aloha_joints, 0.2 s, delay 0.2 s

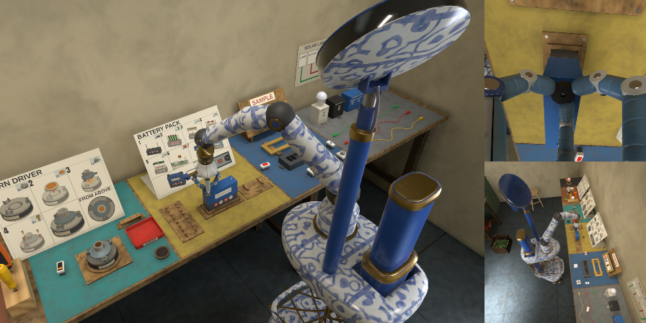R joints -37 37 -5 89 5 53 55, 494 284 119, 1 2 -100, 90 -43 0, 21, tips 0 -21 132, 15 8 132, -14 10 132. Torso joints 531. Base. Camera -491 800 1138, 64 -45 -62, -57 -82 0
[-0.638, 0.654, -0.092, 1.557, 0.084, 0.920, 0.962, 0.15, 0.000, -0.021, 0.132, 0.015, 0.008, 0.132, -0.014, 0.010, 0.132, 0.531, 0.000, 0.000, 0.000]

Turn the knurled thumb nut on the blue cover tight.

[-0.787, 0.672, -0.305, 1.565, 0.244, 0.927, 1.754, 0.04, 0.000, -0.017, 0.130, 0.009, 0.005, 0.128, -0.010, 0.004, 0.128, 0.531, 0.000, 0.000, 0.000]
